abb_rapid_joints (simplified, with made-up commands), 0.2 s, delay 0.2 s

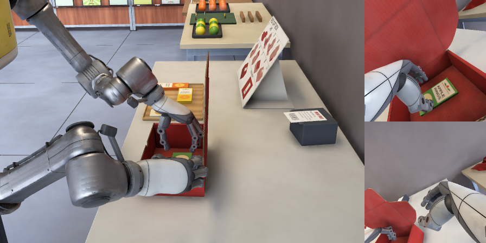R joints 7 12 18 113 63 -69 33, 607 -267 181, 19 91 -37, 98 -21 -1, 26, tips 15 30 134, 25 71 135, 6 72 135, -11 73 131. L joints 30 12 -54 103 -1 -89 61, 579 -9 77, 1 -1 -100, -100 4 -1, 55, tips 13 -18 134, 24 -88 135, 6 -91 135, -11 -93 132. Torso joints 810. Base. Camera 653 -1010 627, -6 90 -43, 100 5 -3
T_ROB_R: MoveAbsJ [7.3,12.4,17.5,113.1,62.7,-69.2,33.5], v10, fine, tool0;
T_ROB_R: g_MoveTo 25.9;
T_ROB_R: Set_thumb [15.2,29.7,133.8];
T_ROB_R: Set_index [24.7,71.4,135.0];
T_ROB_R: Set_middle [6.4,72.1,135.0];
T_ROB_R: Set_ring [-11.3,72.6,131.2];
T_ROB_L: MoveAbsJ [29.6,12.2,-53.7,103.0,-1.4,-89.2,61.1], v10, fine, tool0;
T_ROB_L: g_MoveTo 55.5;
T_ROB_L: Set_thumb [13.2,-17.9,133.9];
T_ROB_L: Set_index [24.3,-88.3,135.4];
T_ROB_L: Set_middle [6.5,-90.9,135.1];
T_ROB_L: Set_ring [-11.2,-92.7,131.6];
Set_torso [809.7];
Set_base [0.0,0.0,0.0];

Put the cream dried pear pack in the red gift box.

T_ROB_R: MoveAbsJ [7.3,12.4,17.5,113.1,62.6,-69.2,33.5], v10, fine, tool0;
T_ROB_R: g_MoveTo 26.0;
T_ROB_R: Set_thumb [15.3,29.2,134.3];
T_ROB_R: Set_index [24.6,72.2,135.1];
T_ROB_R: Set_middle [6.4,72.3,134.5];
T_ROB_L: MoveAbsJ [30.0,20.0,-49.7,115.7,8.0,-92.1,52.0], v300, fine, tool0;
T_ROB_L: g_MoveTo 68.7;
T_ROB_L: Set_thumb [11.6,-8.7,133.7];
T_ROB_L: Set_index [25.2,-93.1,135.4];
T_ROB_L: Set_middle [6.5,-93.4,135.1];
T_ROB_L: Set_ring [-11.3,-94.4,131.6];
